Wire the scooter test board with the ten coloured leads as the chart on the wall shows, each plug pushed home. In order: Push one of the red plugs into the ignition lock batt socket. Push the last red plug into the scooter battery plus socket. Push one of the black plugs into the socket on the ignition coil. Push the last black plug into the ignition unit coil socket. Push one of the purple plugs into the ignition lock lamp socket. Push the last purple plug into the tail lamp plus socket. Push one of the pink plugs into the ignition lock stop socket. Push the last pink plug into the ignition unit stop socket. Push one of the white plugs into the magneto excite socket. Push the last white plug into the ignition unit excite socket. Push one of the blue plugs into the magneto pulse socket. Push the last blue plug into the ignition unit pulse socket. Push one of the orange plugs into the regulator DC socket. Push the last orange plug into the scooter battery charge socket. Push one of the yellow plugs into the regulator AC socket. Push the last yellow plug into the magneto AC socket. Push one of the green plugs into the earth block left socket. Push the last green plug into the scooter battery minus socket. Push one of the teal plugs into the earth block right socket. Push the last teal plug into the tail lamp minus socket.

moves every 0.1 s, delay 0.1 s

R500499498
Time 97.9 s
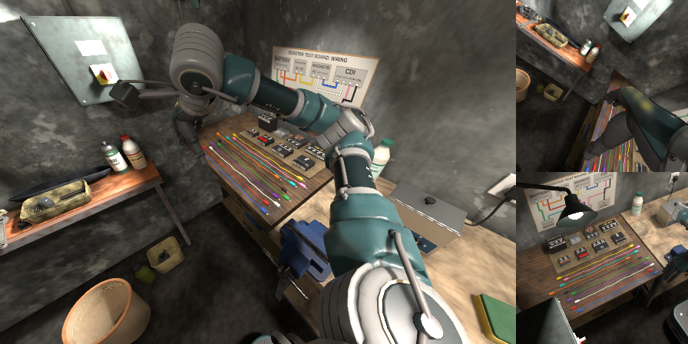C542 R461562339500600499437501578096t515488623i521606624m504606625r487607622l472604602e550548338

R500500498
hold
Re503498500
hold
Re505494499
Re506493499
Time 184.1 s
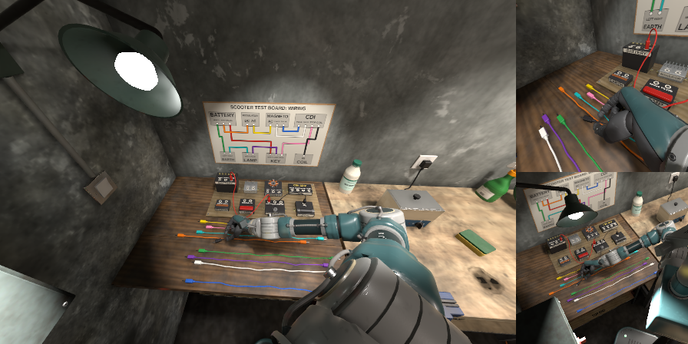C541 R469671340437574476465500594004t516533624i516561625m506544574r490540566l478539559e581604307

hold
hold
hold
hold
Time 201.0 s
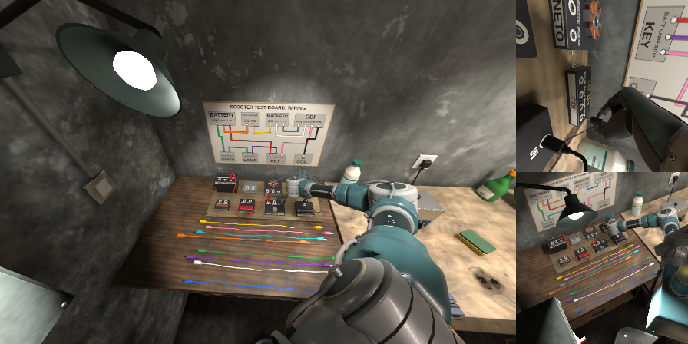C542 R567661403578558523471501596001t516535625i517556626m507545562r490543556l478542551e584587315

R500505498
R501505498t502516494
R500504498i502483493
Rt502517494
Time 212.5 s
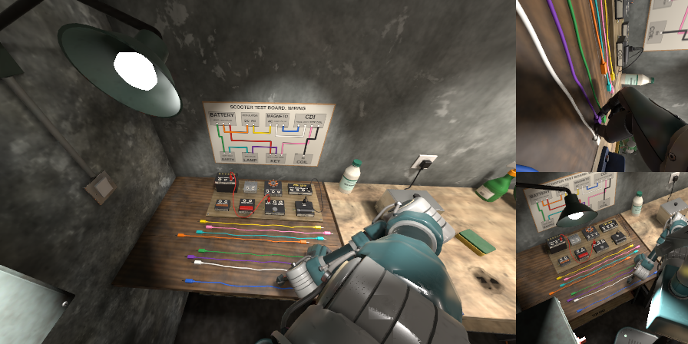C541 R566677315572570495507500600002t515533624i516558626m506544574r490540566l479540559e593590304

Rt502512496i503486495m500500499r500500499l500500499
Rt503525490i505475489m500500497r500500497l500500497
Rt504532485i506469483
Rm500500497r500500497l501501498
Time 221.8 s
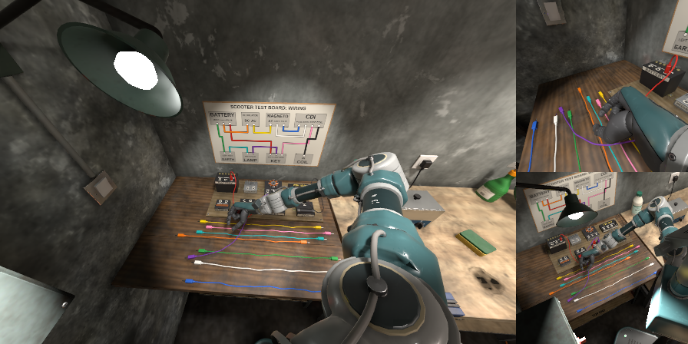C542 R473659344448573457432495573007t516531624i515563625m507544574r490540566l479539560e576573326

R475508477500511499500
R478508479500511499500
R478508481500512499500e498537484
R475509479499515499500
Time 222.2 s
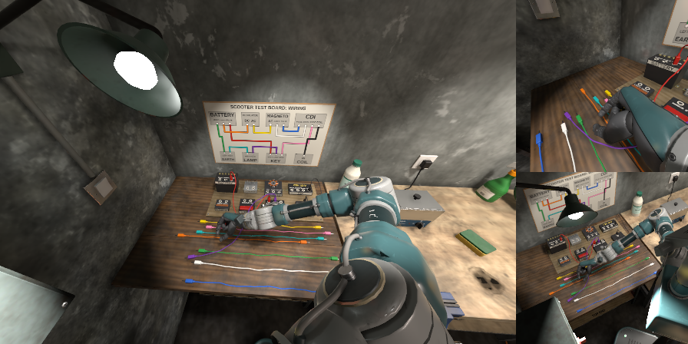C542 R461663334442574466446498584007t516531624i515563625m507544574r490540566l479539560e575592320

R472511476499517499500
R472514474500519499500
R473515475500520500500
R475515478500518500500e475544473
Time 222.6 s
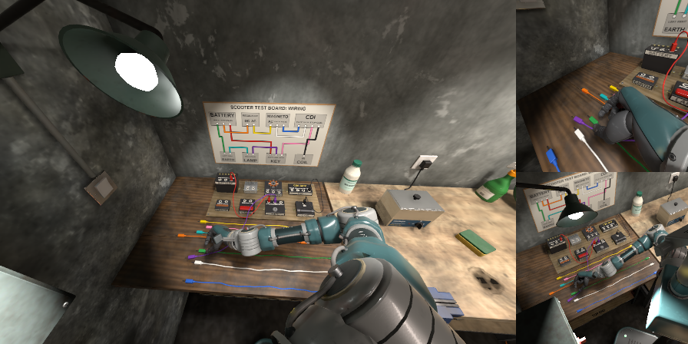C541 R449669325436574481471499596007t516531624i515563625m507544574r490540566l479539560e568613309

R478515481499514500500
R486510487500509500500
R495504494
hold
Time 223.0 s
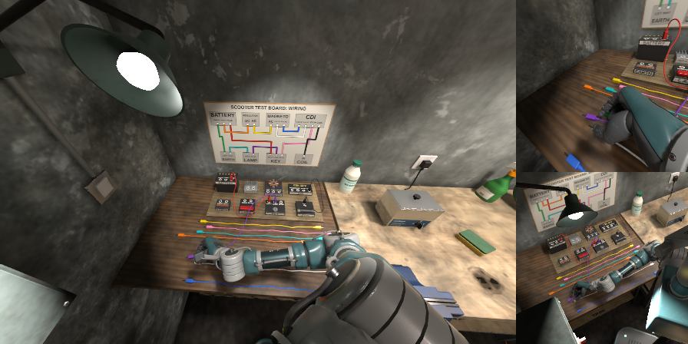C541 R443673321434574490485500599007t516531624i515562625m507544574r490540566l479539560e561623303

R500500499
hold
R493500499
R484501502
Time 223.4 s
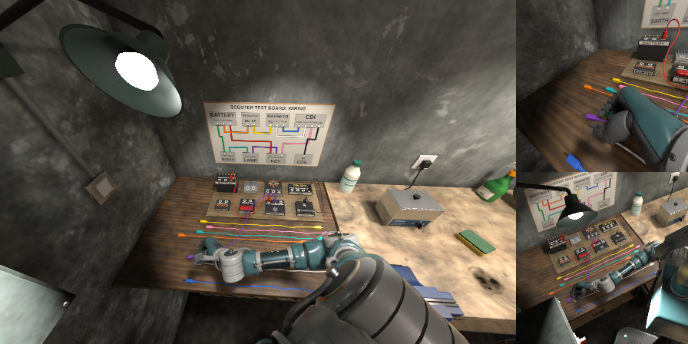C541 R442673321434574490485500599007t516531624i515562625m507544574r490540566l479539560e560624302

R479503503500499499500
R480505503
R486508502
R494510500
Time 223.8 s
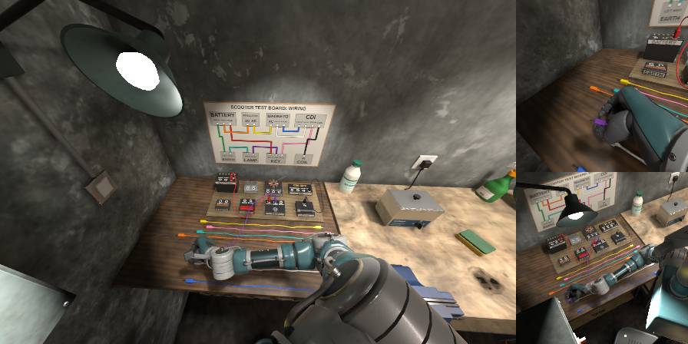C541 R435675322435575489484500599007t516531624i515562625m507544574r490540566l479539560e554626303

R501508499
R506503500
R509500501e508495504
R510500500t499500500
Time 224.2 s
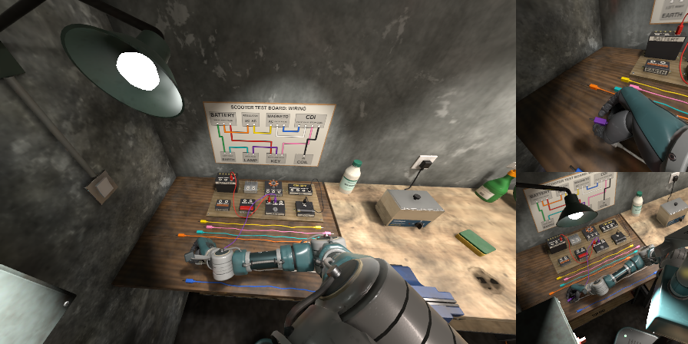C541 R436677323435575489484500599007t516531624i515562625m507544574r490540566l479539560e553627302

R505501500
R499502498
hold
hold
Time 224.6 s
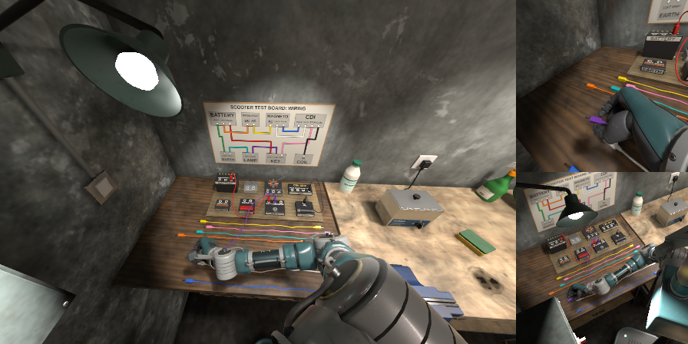C541 R437678323434575490484500599007t516531624i515562625m507544574r490540566l479539560e554626302

hold
R498500498
R498498498
hold
hold
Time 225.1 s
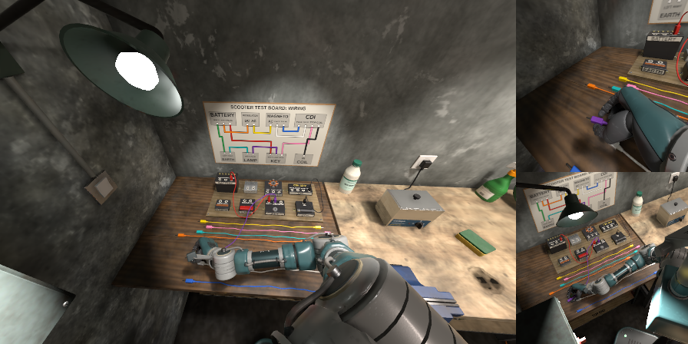C541 R437677323435575489484500599007t515531624i515562625m507544574r490540566l479539560e554626302

hold
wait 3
R501499499
hold
hold
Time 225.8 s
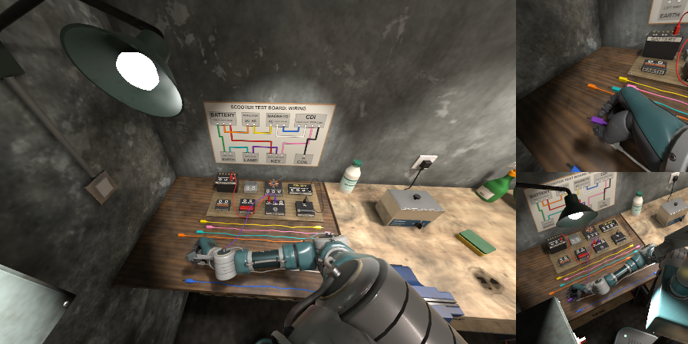C541 R437677323435575489484500599007t515531624i515562625m507544574r490540566l479539560e554626302

hold
Rt500502500i500497500
Rt500504500i501495500
Rt500504500i501495500
Rt500504500i501495500
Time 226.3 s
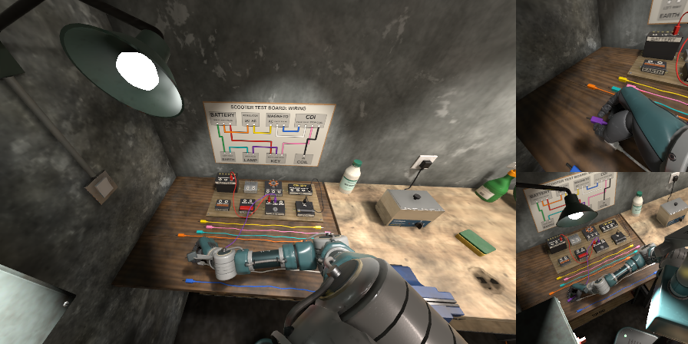C541 R437677323435575489484500599003t515533624i516559626m506544574r490540566l479539560e555626302

Rt501505498i501494498
Rt502517494i503482493m500500498r500500497l500500498
Rt503529487i505472485m500500497
Rt504532485i506470483m500500497r500500497l501500497
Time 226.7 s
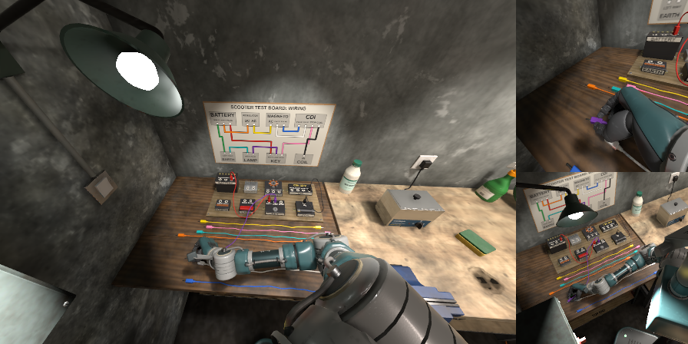C541 R437677323435575489484500599000t515536624i517556625m507544572r490540564l479539558e554626302

Ri505470483m500500497r500500497
Ri506470484m500500497r500500497l501501497
Rm500500497r500500497
Rt506532485m500500497r500500497l500500498
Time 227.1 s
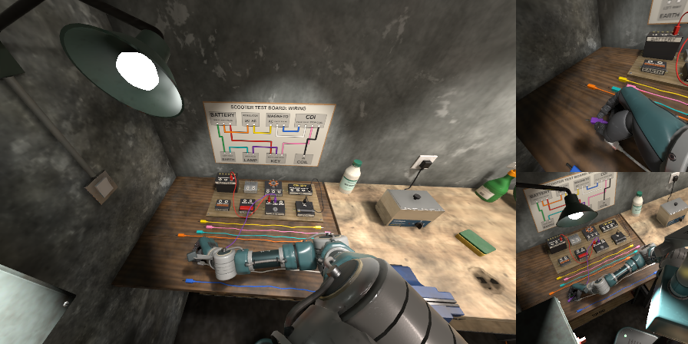C541 R437677323434575489484500599000t514536624i516556625m507544569r490540561l479540555e554626302

R500498499m500500497r500501497l500500498
R500490500500500498500
R501480502501500495500t506531485m500500497r500501498l500501498
R503471505502500490500
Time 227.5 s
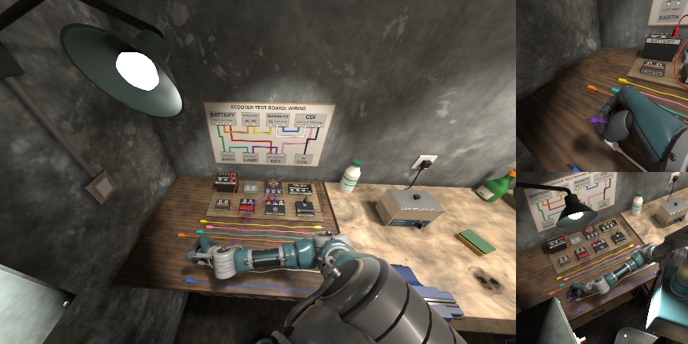C541 R438673324437577490484500599000t514536624i516556625m507544565r490541558l479540552e554624304

R506466508503500485500e491481526
R510467513503500482500m500501499r500501499l500501499
R513472517504500481500
R516478521504499481500
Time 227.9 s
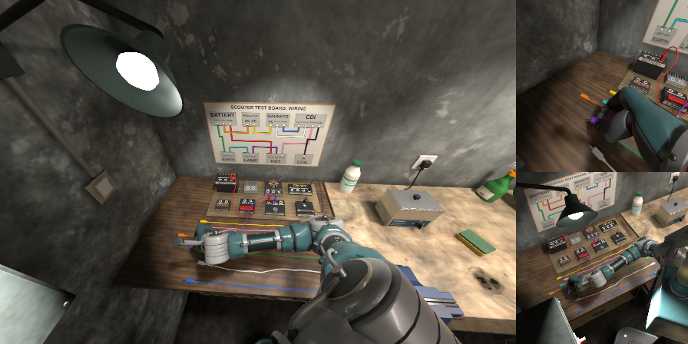C541 R443660329457590494484499599000t514536624i516556625m507545563r490542556l478541551e551617314

R518483523504499481500r499502499
R519486525504500481500
R519488525505500481500
R519489526505500482500e493483515
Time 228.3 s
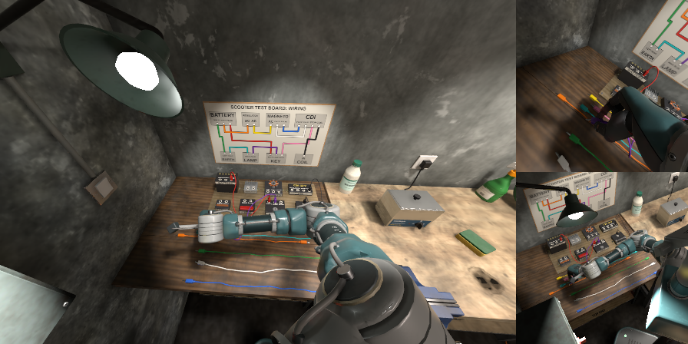C541 R450655339480598498483499599000t514536624i516556625m507545563r490543556l478541551e549611320

R519490525505500482500
R520491525506500482500
R520493525506499481500
R520495526506499481500
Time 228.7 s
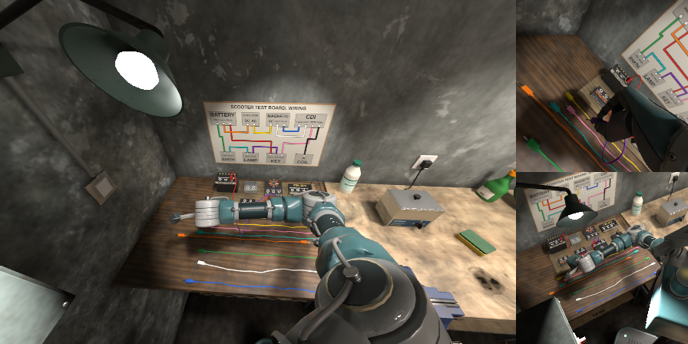C542 R461651352511599507481495598000t514536624i516556625m507545563r490543556l478541551e545604326

R520496526506500482500
R520498525506500482500t507531485
R520499525506499482500e495489507
R520501526506499482500
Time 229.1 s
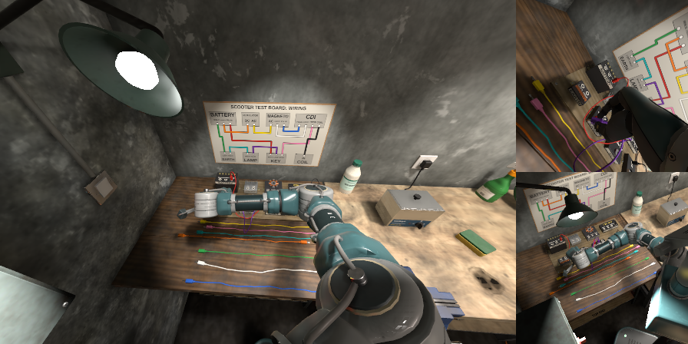C542 R471650364536592515478493597000t515536624i516556625m507545563r490543556l478541551e543600329

R520501526507499483500
R520501525507498483500
R521501525507498482500
R521502526507499483500
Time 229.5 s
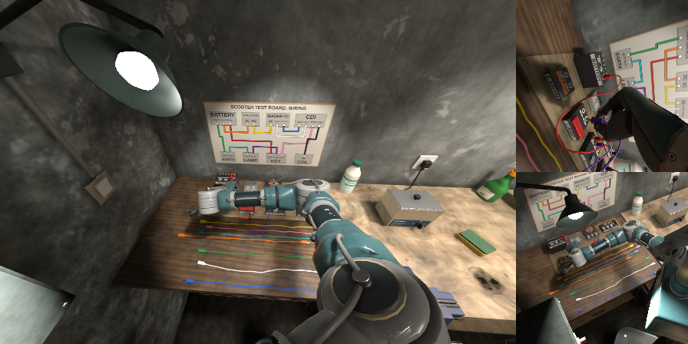C542 R481651376558578524474490596000t515536624i516556625m507545563r490543556l478541551e541597330

R520504525507499484500
R519508522504499490500
R516509517e504497501
R510506509
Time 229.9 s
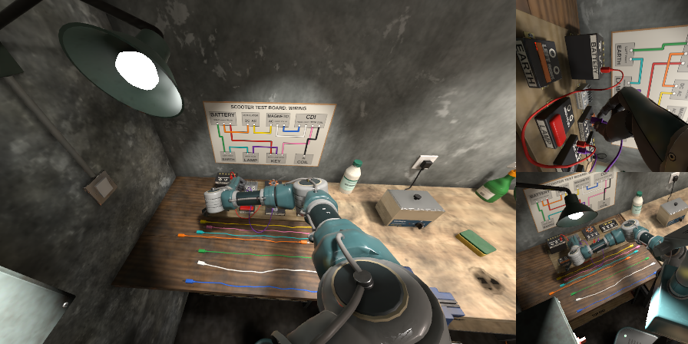C542 R490654386569566528471489595000t515536624i516556625m507545563r490543556l478541551e541597330

hold
hold
hold
hold
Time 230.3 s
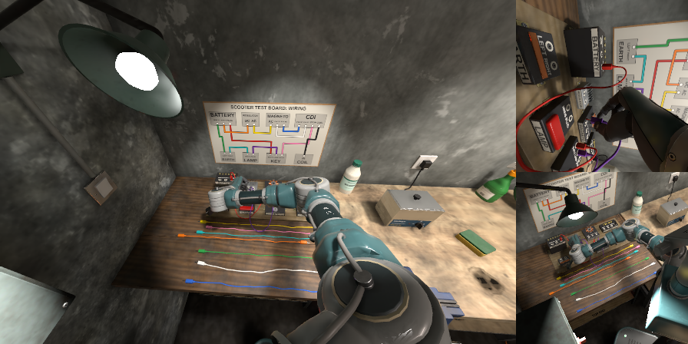C542 R490654387569567529471489595000t515536624i516556625m507545563r490543556l478541551e541597331

hold
hold
R501506499499500499500
R501513499498500499500
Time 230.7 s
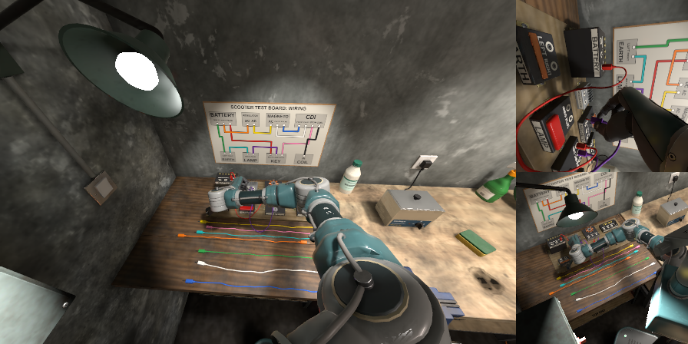C542 R490655387569567528471489595000t515536624i516556625m507545563r490543556l478541551e541597330

R501517499497500499500
R501517498497500499500
R501513498
R500508499
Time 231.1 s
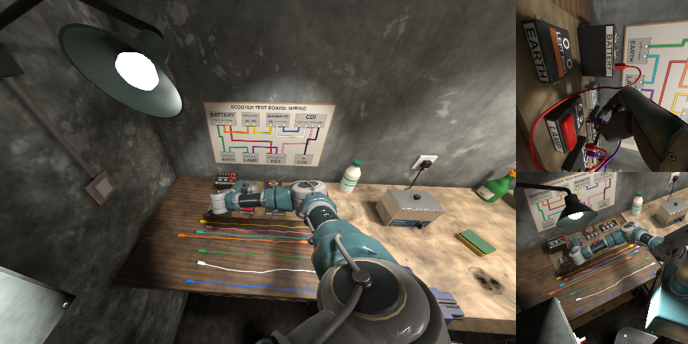C542 R491662387570567526471493596000t515536624i516556625m507545563r490543556l478541551e540599329

R499505499
R500504498
R500503498
hold
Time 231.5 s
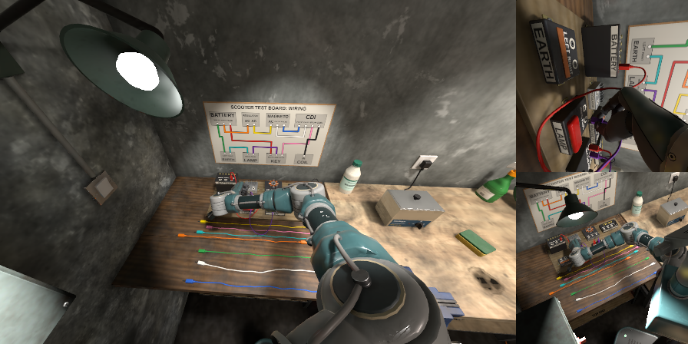C541 R491664387570567526471493596000t515536624i516556625m507545563r490543556l478541551e539600329

hold
hold
hold
R503504498499500500500t507532484i506469483
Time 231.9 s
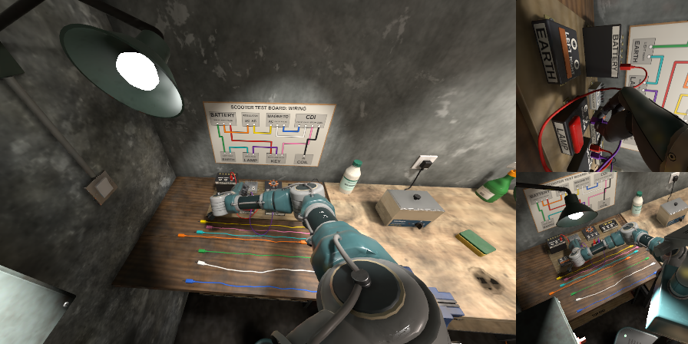C541 R490664387570567526471493596000t514536624i516556625m507545563r490543556l478541551e538600329

R504508498t507533483i507468482
R505511497
R505512496
R506514496
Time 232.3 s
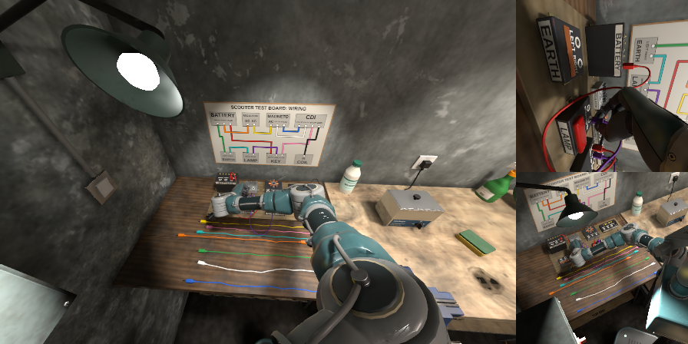C541 R491666387570567526471493596000t514537623i516557625m507545563r490543556l478541551e539601329

R506516496t506532484i507466481
R507514497
hold
hold
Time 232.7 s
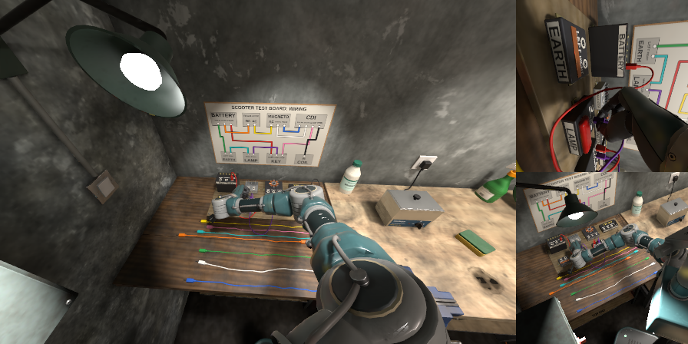C541 R491668387569567526471492595000t512539622i516558626m507545563r490543556l478541551e539602329

R507510497
R507509497t506524490i505473487
R504504498499500499500t502508498i502490497
R500498498500500500500t500499500i500501500
R495490496t500498500e498494504
R490480493t500498500i500501500
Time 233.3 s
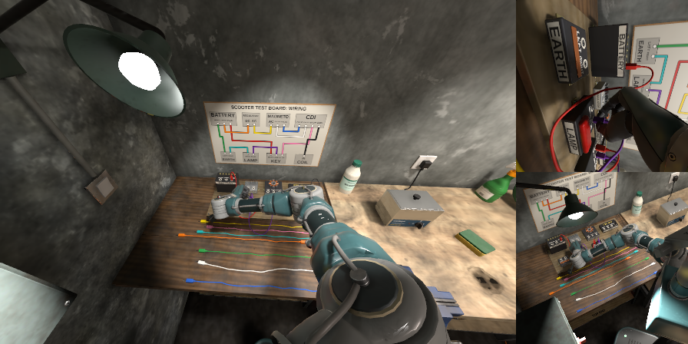C541 R490667386569567526471493595001t512537623i516561626m507545563r490543556l478541551e538601329

R493466491500501500500t500498500i500501500
R503459489499503500500t500497500i499502499m500500501r500499501l500500501
R523465486499504500500t502497501m500498504r500498504l500500503
R541479482499505500500t503497501m500499503r500499503l500499503
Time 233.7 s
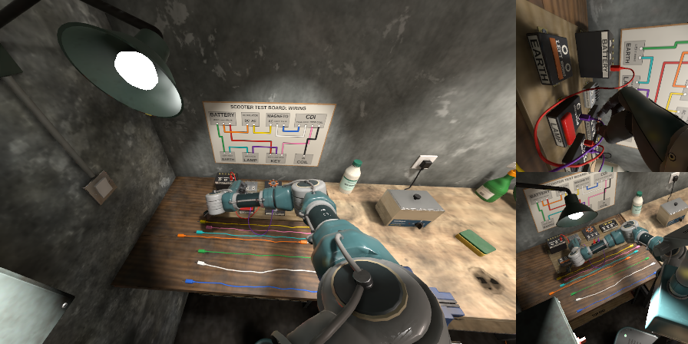C542 R490653383570568524473493596004t511534623i515562625m507545564r490543556l478541551e544596330

R551491479499506500500m500499507r500499506l501498505
R553497478499506500500m500500505l501499503e543486494
R552499478498506499500r500500504l500500503
R551499479498506499500m499500502r500500502l500500502
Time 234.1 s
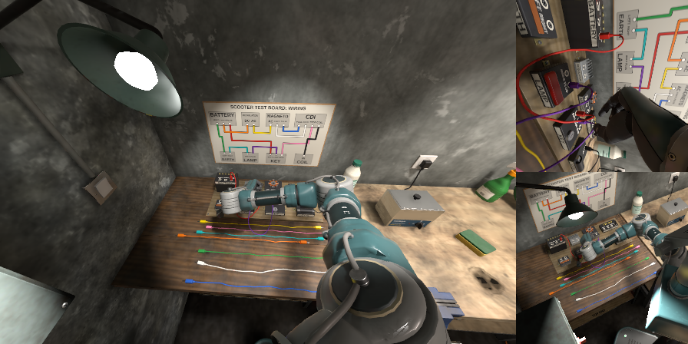C542 R508650375571568519480494598006t514532624i515563625m507543570r490541562l478540556e558592329

R551502478499506500500m499500502r500500502
R552504479499505500500m500500502l501500501
R552508479499505500500m500500502l501500501
R551512479499506500500r500499501
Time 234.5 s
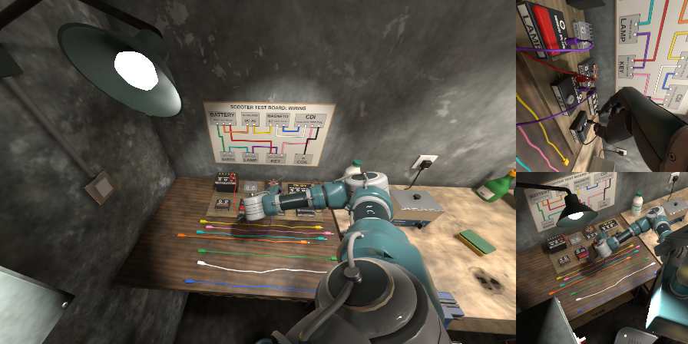C542 R533651365572568511488496599006t514532624i515563625m506543573r490541565l478540558e578583321

R549516479498506500500
R547519480498506500500l500499501
R547522481499506500500t501499500
R546524481499505500500
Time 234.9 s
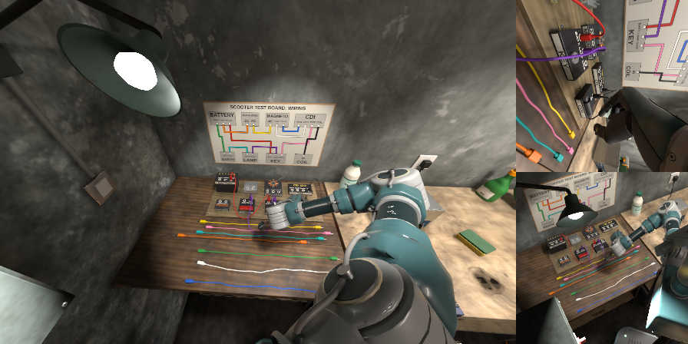C541 R551657357572569504496498600006t514532624i515563625m506543574r490540566l479539559e586577317

R543523482499505500500
R539521484499505501500
R532518487499504501500
R525514490
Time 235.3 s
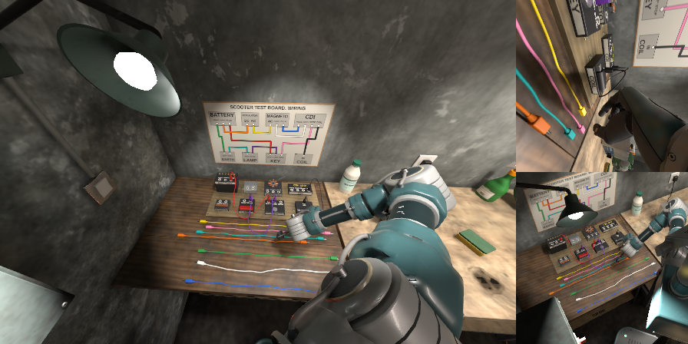C541 R570668350572569498504500600007t515531624i515563625m506543574r490540566l478539560e591573314

R513508493500501500500
hold
hold
hold
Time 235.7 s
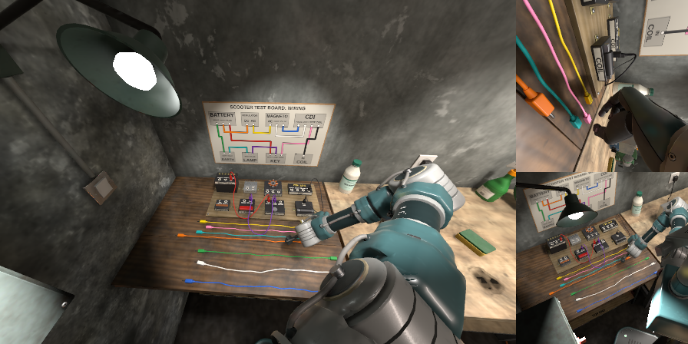C541 R577671347572569496506500600007t515531624i515563625m506543574r490540566l478539560e592572313

hold
hold
R499500499
hold
hold
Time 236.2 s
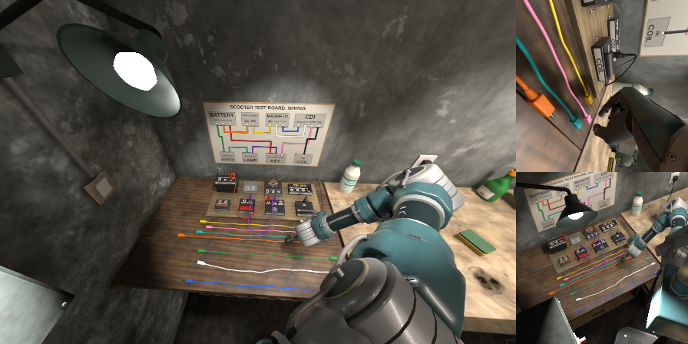C541 R576672347572569496506500600007t515531624i515563625m506543574r490540566l478539560e592572313

hold
R503505498
R506512497
R505514497
R501511498
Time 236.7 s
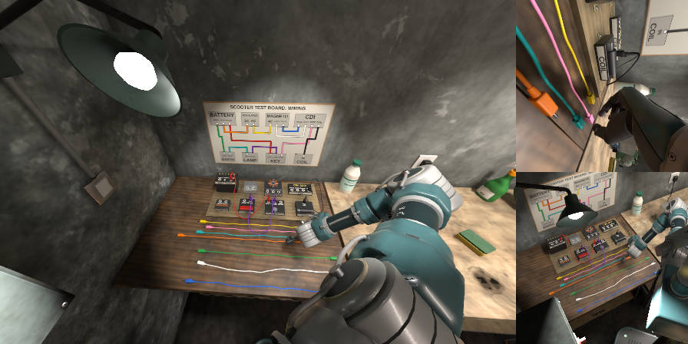C541 R578674347572569496506500600007t515531624i515563625m506543574r490540566l478539560e592573313

R497506499
R494502499
R492499499
R493499499
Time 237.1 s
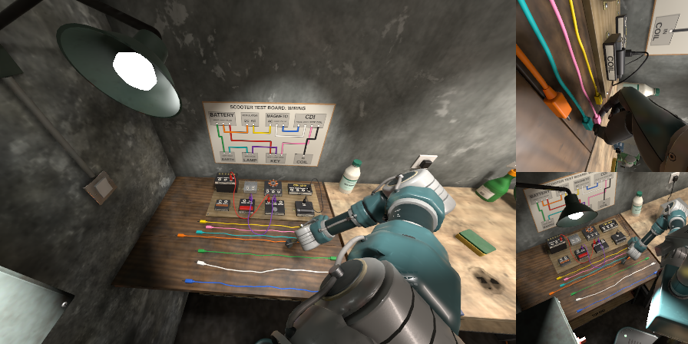C541 R577677346572569496506500600007t515531624i515563625m506543574r490540566l478539560e590577313

hold
R501500499
hold
R502499499
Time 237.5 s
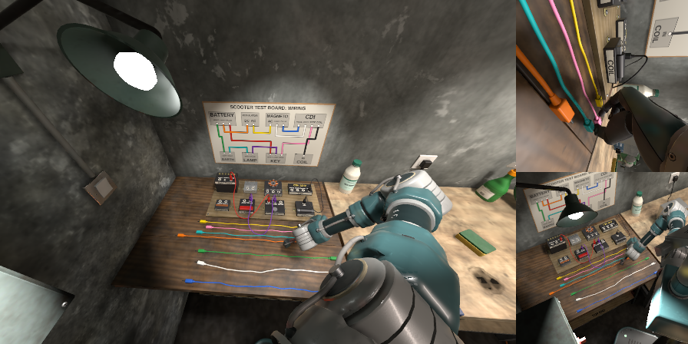C541 R576677347572569496506500600007t515531624i515563625m506543574r490540566l478539560e590577313

hold
hold
R499500498
hold
R500501498
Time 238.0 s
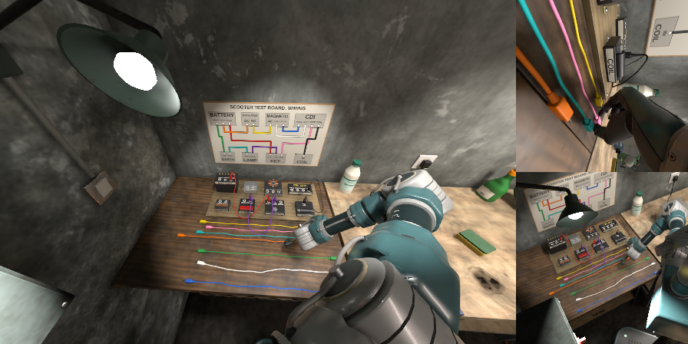C541 R576678346572569496506500600007t515531624i515563625m506543574r490540566l478539560e590577313

hold
hold
hold
Rt500503501i501496501
hold
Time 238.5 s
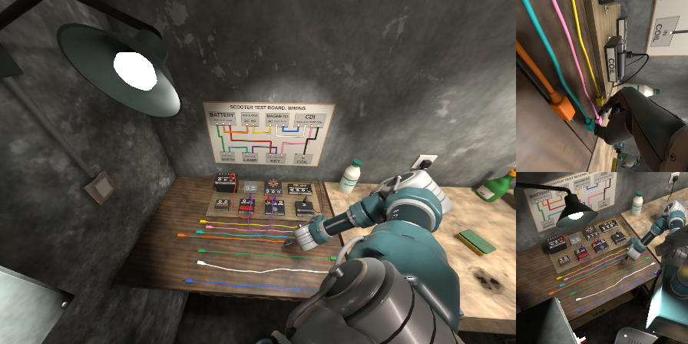C541 R576678346572569496506500600007t515531624i515563625m506543574r490540566l478539560e590577313

Rt500504500i501495500
Rt500505500i501492500
Rt500505500
Rt500506498i501492497
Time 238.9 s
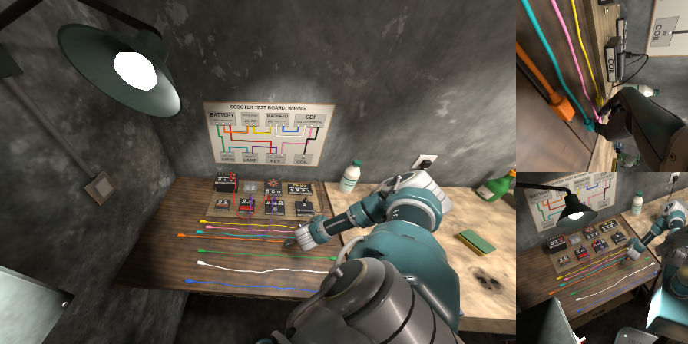C541 R576678346572569496506500600001t515535625i516558627m506543574r490540566l478539560e590577313

R500500499t502518493i503481491m500500498r500500498l501501498
Rt504529486i506471484m500500497r500500497
Rt503524490i504477489m500500497r500500497l501501497
Rt502515495i503485494m500500497r500500497
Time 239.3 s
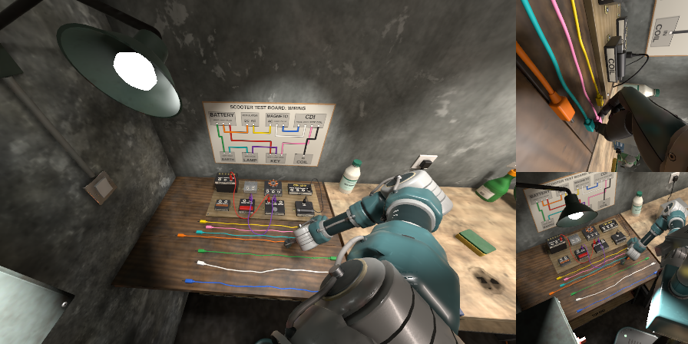C541 R576678346572569496506500600000t515536624i516557626m506543572r490540564l479540558e590577313

Rm500500497r500500497l501500498
R499500499t502518493i502481492m500500497r500500497l500500498
R499494499500500502500t503521491i503478490m500500497r500500497l500500498
R498485500500500504500t503519492i503479491m500500497r500501497l500500498
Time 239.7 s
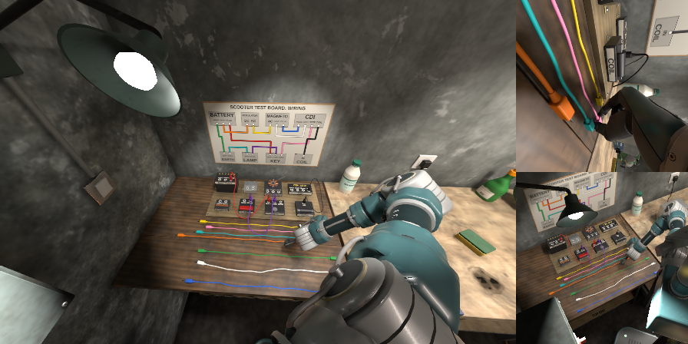C542 R576677346571570496506500600000t515536624i516557626m506543567r490540560l479540555e591576313

R499476501501498508500t502514495i502484494m500500497r500501497l500501498
R498471502501496514500m500500497l500501498
R498469503500496517500t504514495m500501498r500501498l500501498
R496469505500496518500t504516494i503483493
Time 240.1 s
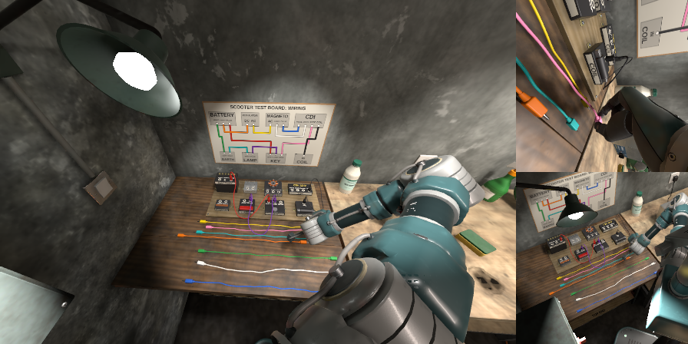C541 R575666348558582499502500600000t515536624i516557626m506544564r490541557l478541552e596560310

R493472508500496519500t503514495i503484494m500501499r500501499l500501499e512457482
R490475511500495519500r500502499
R489478513500495519500
R487480515499496519500t503518493i503481492
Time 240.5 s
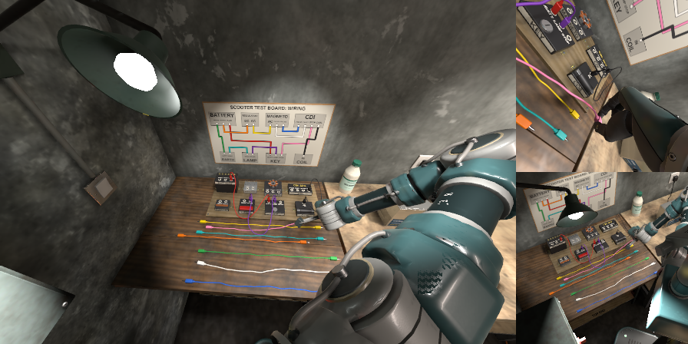C541 R571658352537593502496500600000t515536624i516557626m506545563r490543556l478542551e599547304

R486482516499496519500t502516494i502483493
R485485517499496519500t502515495i502485494
R485487518498495519500t502516494i503483493
R484489519498495519500t502515495i503485494
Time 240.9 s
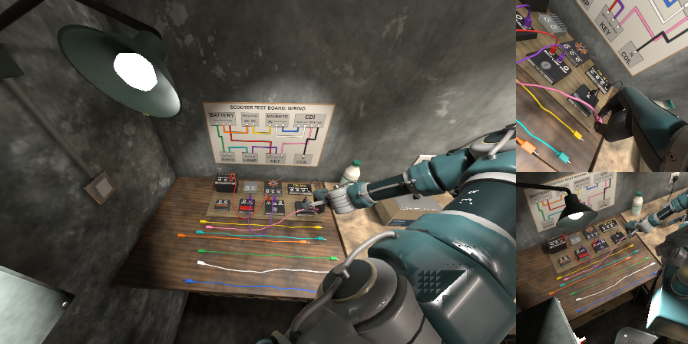C541 R563650361506600501489500599000t515536624i516557626m506545563r490543556l478542551e601538298

R483491520498495519500
R482493520498496519500
R482495520497496519500
R482497520497496518500
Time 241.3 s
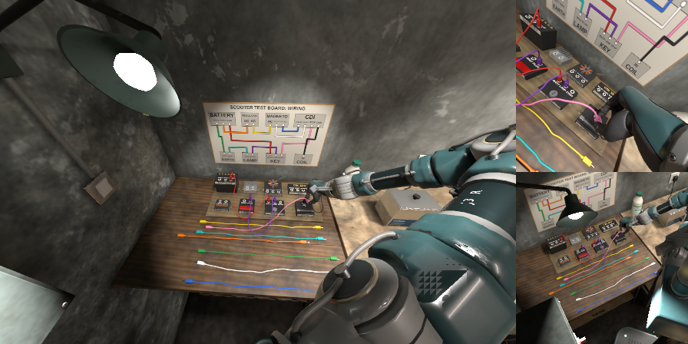C541 R555647370478598497483499599000t515536624i517557626m506545563r490543556l478542551e600540300

R482498520497495518500
R481499521497495519500
R482502521497496519500
R482505520496496518500
